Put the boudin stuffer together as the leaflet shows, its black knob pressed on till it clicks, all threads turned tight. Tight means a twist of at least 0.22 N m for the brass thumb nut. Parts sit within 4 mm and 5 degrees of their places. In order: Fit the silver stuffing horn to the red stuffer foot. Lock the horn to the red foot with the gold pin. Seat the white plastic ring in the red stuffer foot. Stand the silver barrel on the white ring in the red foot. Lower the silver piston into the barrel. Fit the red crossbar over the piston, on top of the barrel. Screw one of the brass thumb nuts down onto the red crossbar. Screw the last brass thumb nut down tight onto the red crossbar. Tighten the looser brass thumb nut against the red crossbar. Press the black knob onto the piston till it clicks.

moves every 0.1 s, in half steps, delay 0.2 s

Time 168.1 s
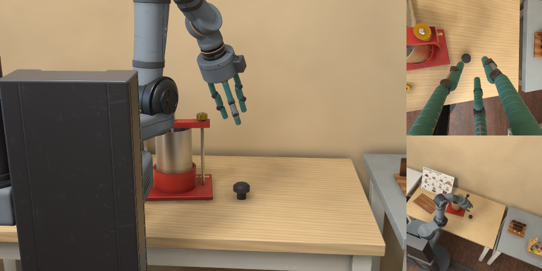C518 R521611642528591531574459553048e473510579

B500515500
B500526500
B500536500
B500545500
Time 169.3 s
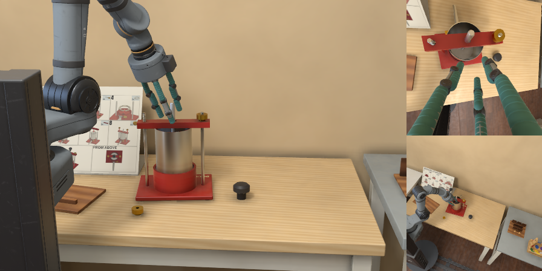C518 R468611647528591531574459553048e417510585

B500555500
B500548501
B500540501
B500531500
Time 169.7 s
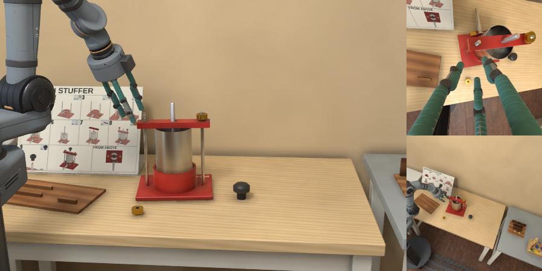C518 R440611651529591531574458553048e393510588

B500520500
B500510500
hold
hold
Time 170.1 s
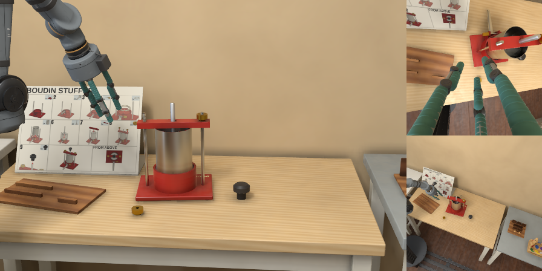C518 R431611652529591531574458553048e383510589

hold
hold
R506504491497490494500
R518510478492480489500
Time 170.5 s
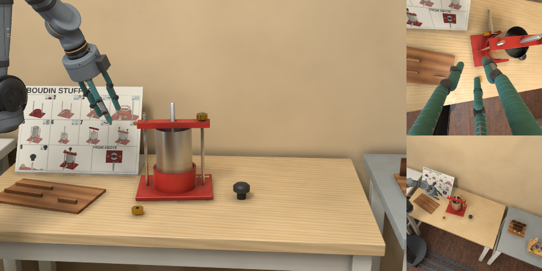C518 R431611652528591531574459553048e383510589

R532518464485466485500
R542528451478452480500
R547536444474444478500
R544542443470440483500
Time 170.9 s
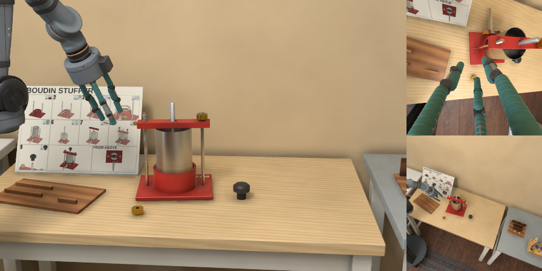C518 R437615645531590529553458574048e387510588

R541550446466440490500
R539554450465440496500
R533558457465440507500
R526562463466440514500
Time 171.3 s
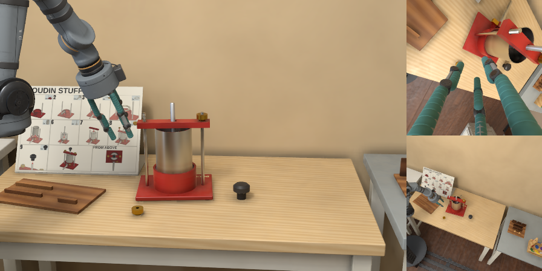C518 R445624634529593522516473595048e401512588

R519566470471440518500
R514570477475440521500
R509572482479438518500
R508568486486442515500
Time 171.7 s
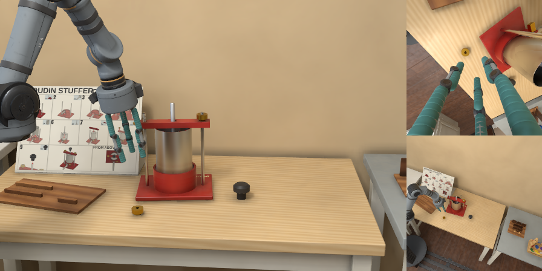C518 R451638627512599508474495597048e419521594

R506552491492454510500
R503534495497470505500
R502518498500484502500
hold
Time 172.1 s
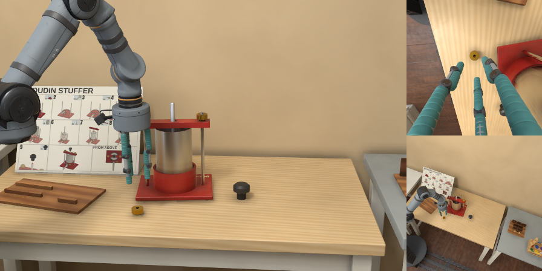C518 R452651624500600500441500581048e428530599

hold
hold
R498510502500500500512
R498524502
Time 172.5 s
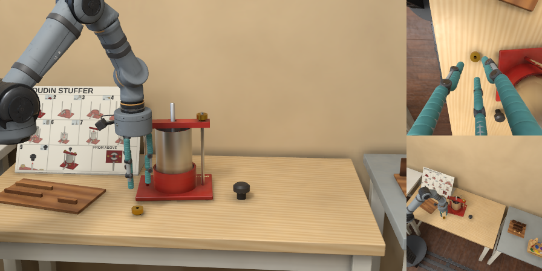C518 R452652624500600500437500578048e429531599

R501544504
R501558504498502498500
R500566502
R498564502
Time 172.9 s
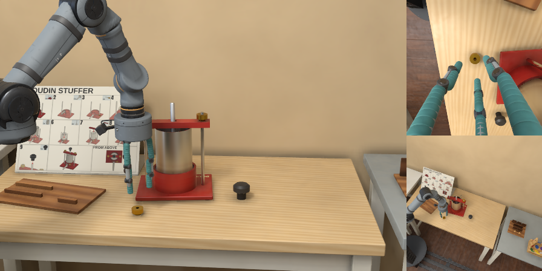C518 R452659625500600500437500578060e432536603

R500552502
R502540502
R500526500
R500514500
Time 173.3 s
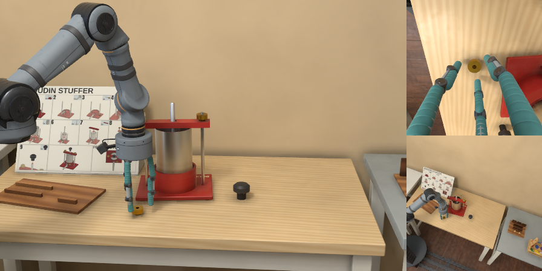C518 R452672625500600499438501578060e436545608

R500506500
hold
hold
hold
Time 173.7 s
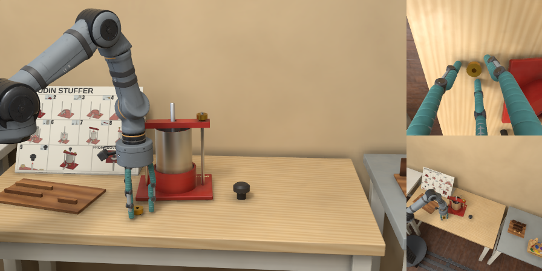C518 R452675625500600499438501578060e436547609

R500500498500500500465
hold
hold
hold
hold
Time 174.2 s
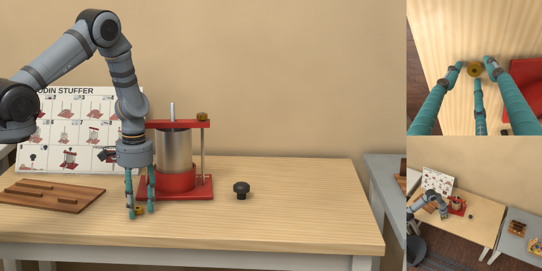C518 R452675625500600499438501578048e436546609

hold
hold
hold
hold
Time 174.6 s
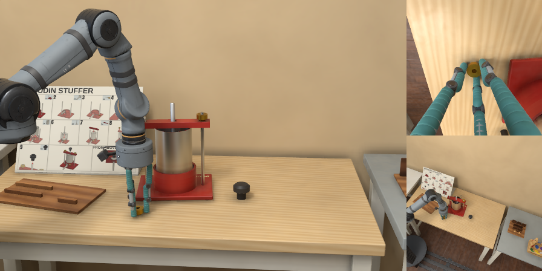C518 R452675625500600499438501578032e436546609

R500500500500500500490
hold
hold
hold
hold
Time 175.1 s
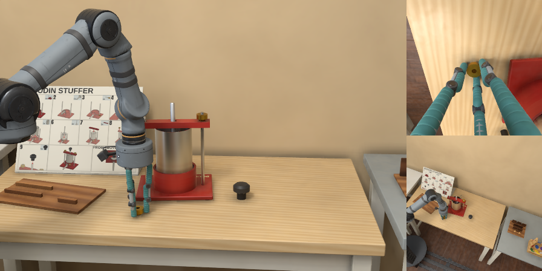C518 R452675625500600499438501578032e436546609

R500494500
R500488500500498500500
R500474500502492498500
R500462500502484498500
R500444502503468493500
R500432502504454489500
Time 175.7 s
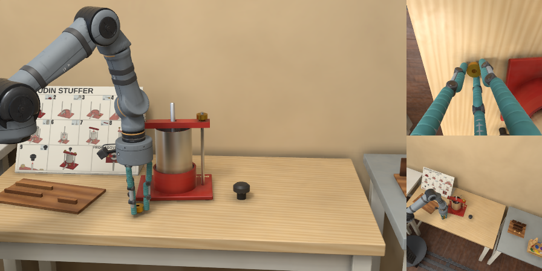C518 R452671625502600500435501576032e434542607

R500424502505446481500
R502422502506442477500
R503422507505442473500e446444451
R505424513503444471500
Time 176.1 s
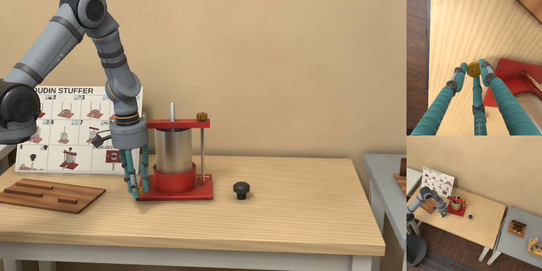C518 R453656626512599506413507549032e425528599

R502426520501444471500
R501426528497442474500
R501428538492440477500
R502430544488440482500
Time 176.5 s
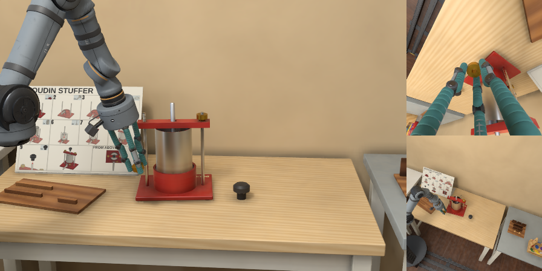C518 R453639629527595517404526509032e414519589

R503434548485442486500
R501438551484444491500
R500444555481442495500
R499446559478440500500
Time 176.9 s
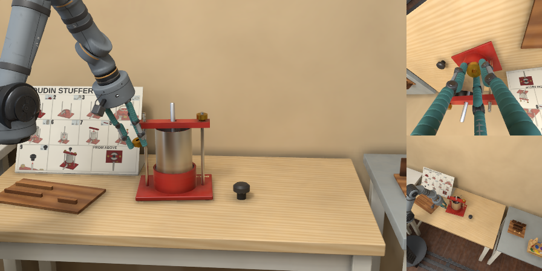C518 R453625638530593521413536466032e408515586

R497450562475440507500
R497452560472440511500
R499454559472440515500
R499458561476442515500
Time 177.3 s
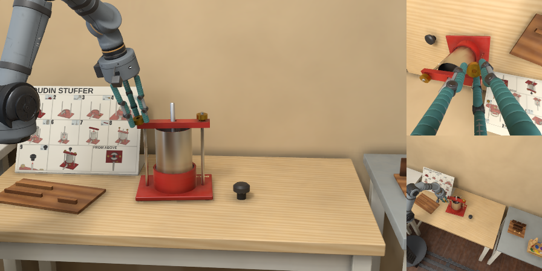C518 R453613651519597516436525427032e411519595

R499468559480442514500
R500478557484444511500
R500492545489456508500
R502504530494468503500
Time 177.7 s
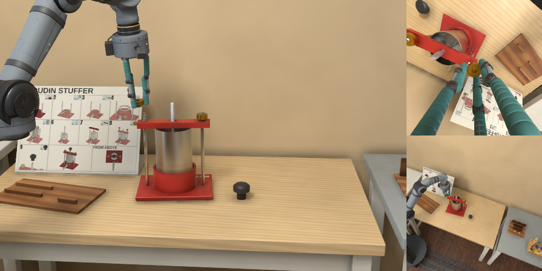C518 R452605664503600504472505404032e418530614

R503506514498482500500
hold
hold
hold
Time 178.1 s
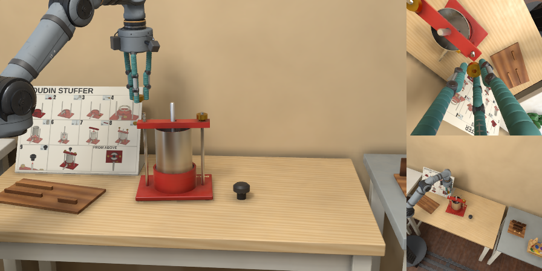C518 R452605670500600500491500400032e419535621

hold
R502500500
hold
R502500500
hold
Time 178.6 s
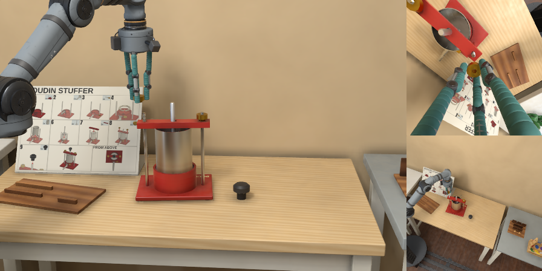C518 R452605669500600500491500400032e419535621

hold
R503504495500492498500
R507512493500482498500
R512520488500474500500
R516524487498468500500
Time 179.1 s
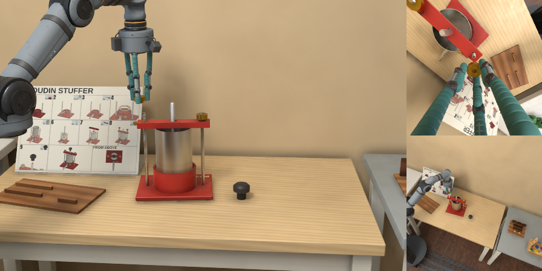C518 R453607668501600500500500400032e419535620

R514522487498474500500
R507518493500484500500
hold
R500502500500498500500
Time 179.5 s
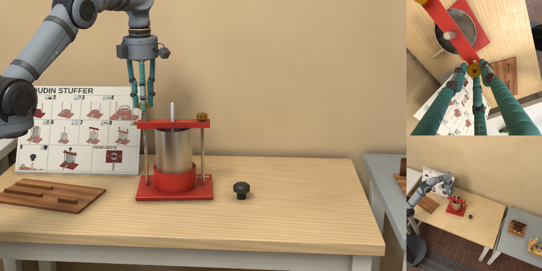C518 R455611666500600499516499401032e421536618

hold
R502500500
hold
hold
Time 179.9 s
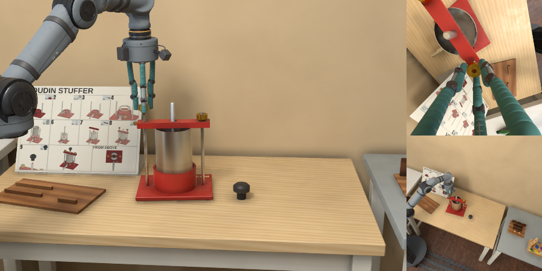C518 R456611666500600499517499401032e421536618

R500500500
R500504500
R500506500
R500506500502498500500
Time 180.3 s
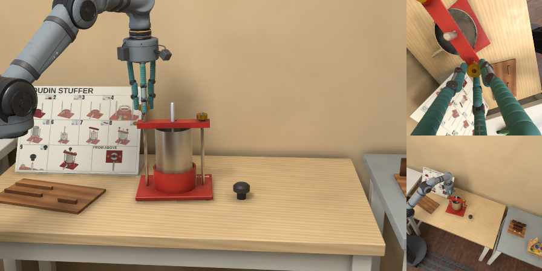C518 R456612666500600499516499401032e421536618

R500508500
R500508500
R502510500
R502510500
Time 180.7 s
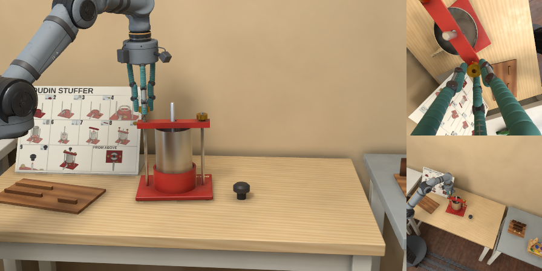C518 R456613666500600500517500402032e422536618

R500510500
R500510500
R500510500
R502510500
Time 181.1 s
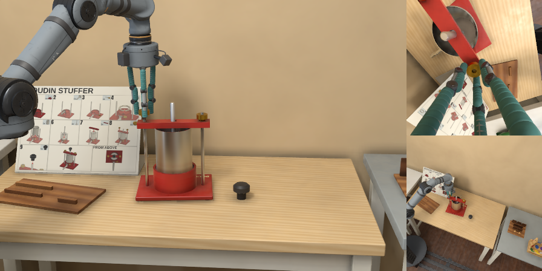C518 R456616666500600500517500402032e422536618

R502508500
R502506500
R502504500
R502504500
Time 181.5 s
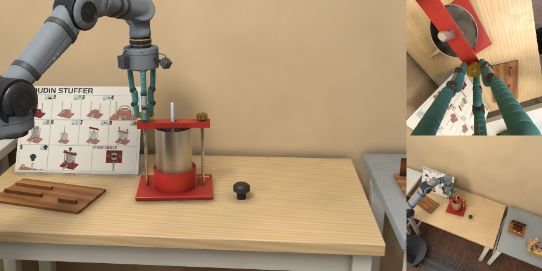C518 R455617666500600500517500402032e422537618

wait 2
R502504500500546500500
R502504500500592500500e502504500
R502504500500610500500
R502504500500612500500
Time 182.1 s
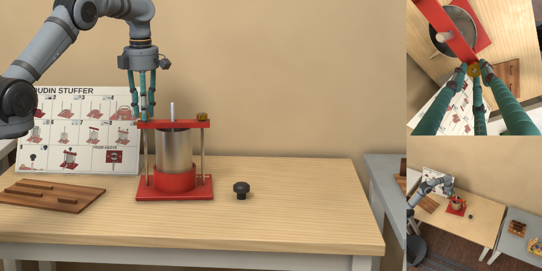C518 R455617666500600500485500401032e422537618

R502504500500612500500
R502504500500612500500
R502504500500612500500
R502504500500614500500
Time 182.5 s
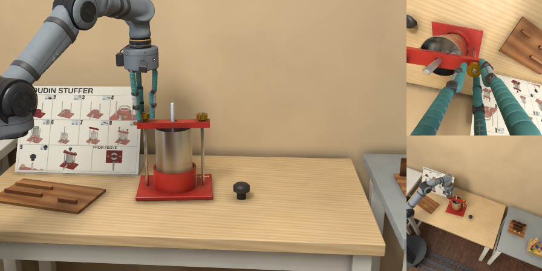C518 R455617666500600500424500435032e421536618

R502504500500614500500
R502504500500612500500e502502498
R502504500500612500500
R502504498502612500500
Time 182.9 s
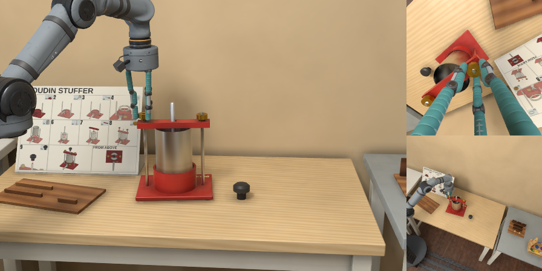C518 R455617666501600500401501512032e421536619

R502504498500612500500
R502504498500612500500
R502504498500614500500
R502504498500614500500
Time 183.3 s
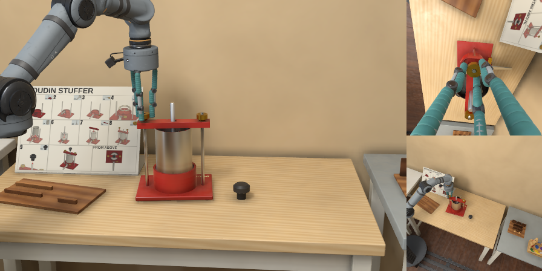C518 R455618666500600500450500587032e420535620

R502504498500612500500
R502504498500612500500
R502504498500612500500
R502504498500612500500
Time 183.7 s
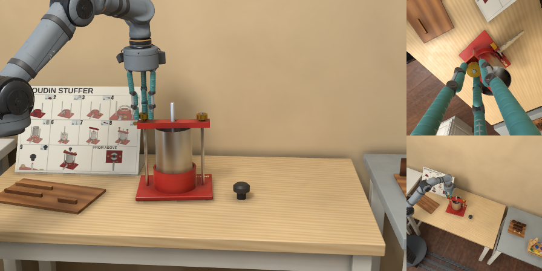C518 R456618666500600500530500595032e419535621

R502504498500614500500
R502504498500614500500
R502504498500612500500e498500500
R502504500500612500500
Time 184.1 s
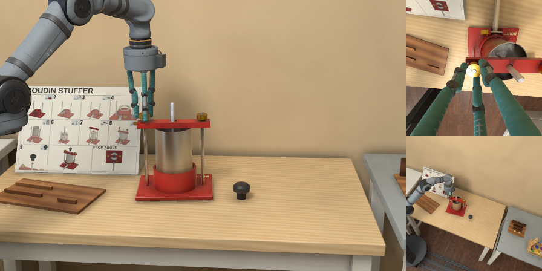C518 R456618666500600500590500543032e418534622

R502504498500612500500
R502504500500612500500
R502504500500614500500
R502504500500606500500
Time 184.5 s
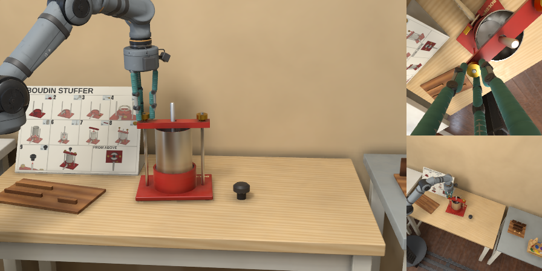C518 R456618666500600500596500473032e417534623

R502504500500566500500
R502504500500526500500
hold
hold
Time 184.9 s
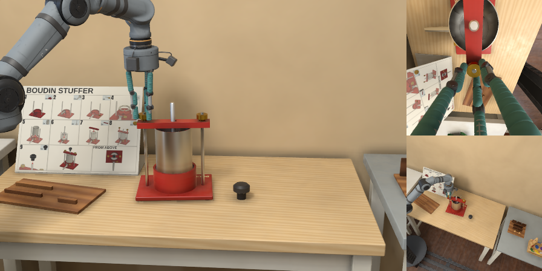C518 R456618666500600500564500423032e416535624

R502500500
hold
hold
hold
R500500500
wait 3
R502500500500498500510
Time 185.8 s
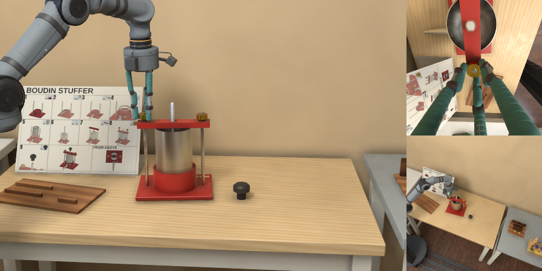C518 R456618666500600500563500423032e416535624

R502502500500482500509
R502504500500462500500
R500502500500432500500
R500500500500406500500
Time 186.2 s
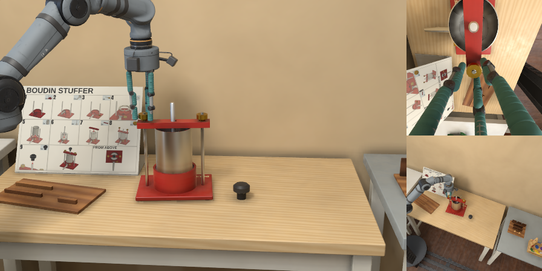C518 R456618666500600500577500437041e416535624

R500500500500394500500
R500500500500392500500
R500500500500392500500
R500500500500392500500
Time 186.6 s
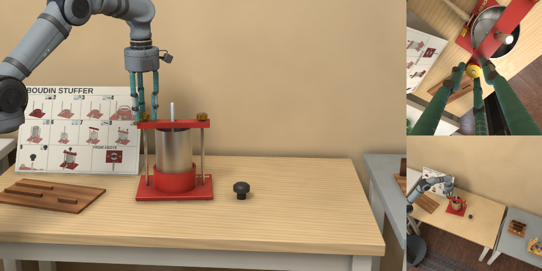C518 R456618666500600500600500509041e417535623

R500500500500392500500
R500500500500392500500
R500500500500392500500
R500500500500392500500
